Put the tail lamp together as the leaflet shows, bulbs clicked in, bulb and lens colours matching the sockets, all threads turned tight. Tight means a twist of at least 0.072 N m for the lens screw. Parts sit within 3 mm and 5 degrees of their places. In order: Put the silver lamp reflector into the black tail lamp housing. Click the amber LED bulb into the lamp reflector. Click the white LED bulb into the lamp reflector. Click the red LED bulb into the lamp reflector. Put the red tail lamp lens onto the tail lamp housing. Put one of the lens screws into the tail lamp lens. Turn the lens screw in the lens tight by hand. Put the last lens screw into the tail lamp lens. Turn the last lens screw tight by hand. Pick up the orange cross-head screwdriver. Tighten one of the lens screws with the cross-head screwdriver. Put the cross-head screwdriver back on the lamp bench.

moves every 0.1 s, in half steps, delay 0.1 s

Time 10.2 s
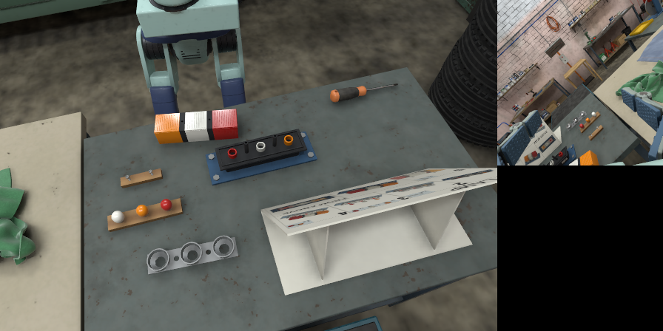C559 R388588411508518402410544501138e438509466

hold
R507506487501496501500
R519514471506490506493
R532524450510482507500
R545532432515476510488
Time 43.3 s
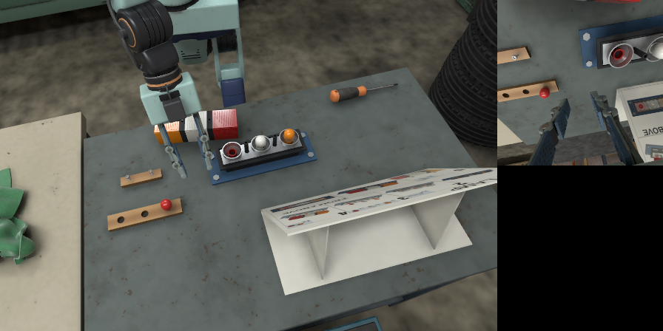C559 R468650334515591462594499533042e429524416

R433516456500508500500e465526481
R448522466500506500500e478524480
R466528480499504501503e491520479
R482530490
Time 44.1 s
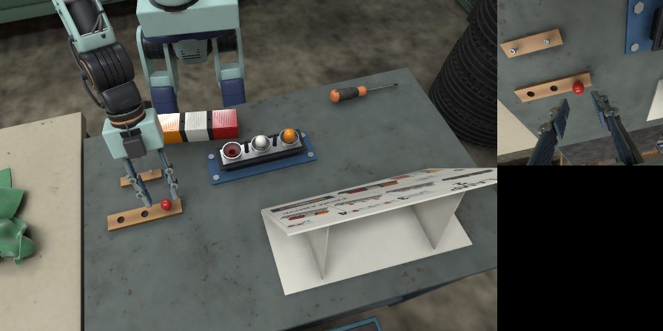C559 R451659323512591461596499527045e420533408

hold
R501514499
R501526499500502500495
R500530500
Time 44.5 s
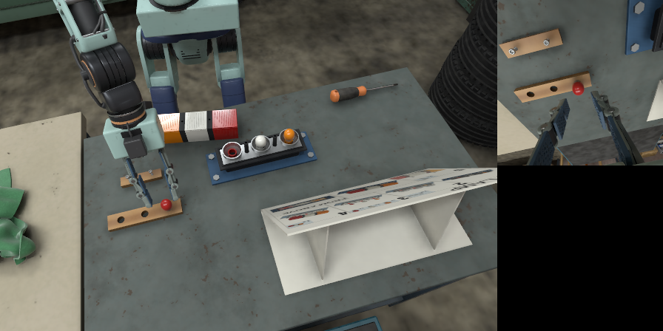C559 R451660323512591461596499527045e421533407

R500526500500500500492
R500522500
R500520500
R500512500
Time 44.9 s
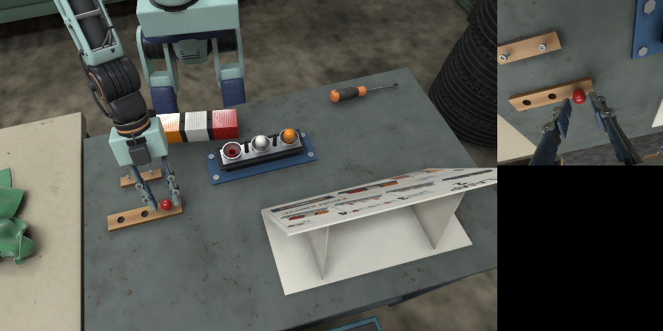C559 R451666323512591461596499526037e423535403

R500504500
hold
hold
R500498500501500501463
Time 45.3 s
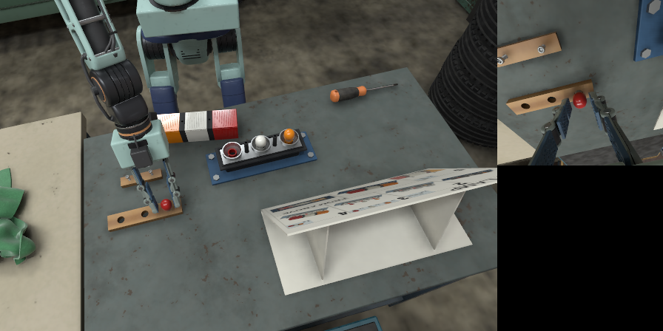C559 R451668323512591461597499526037e424536402

hold
R500500500500500500500
hold
hold
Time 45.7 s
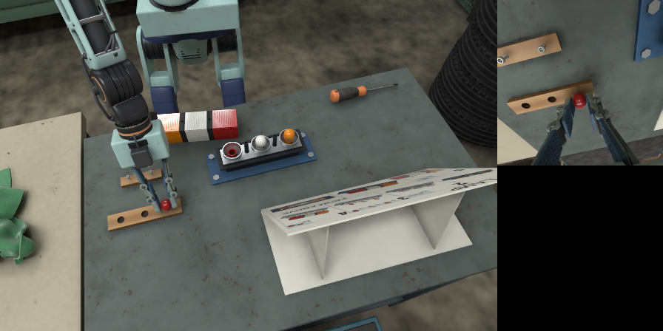C559 R451668323511591461597499526024e424536402

hold
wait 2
R500488500
R500472500
R500458500
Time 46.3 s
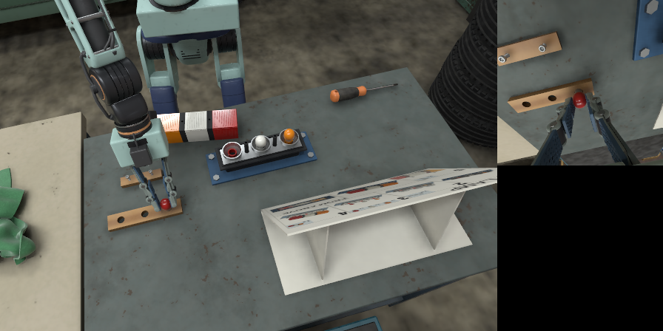C559 R451666323511591461597500526023e424535403

R503448503
R518436513
R535432528500498500500
R556444544500496500500
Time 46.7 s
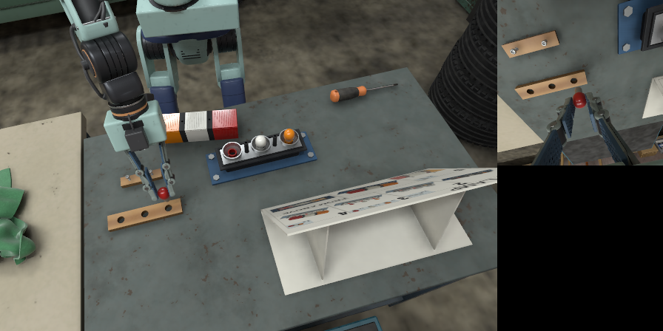C559 R454653326511591461597500526023e422530410

R574462557501496499500e535462542
R579472562501496499500e543466539
R581474564500494500500e549466539
R582478565e550470538
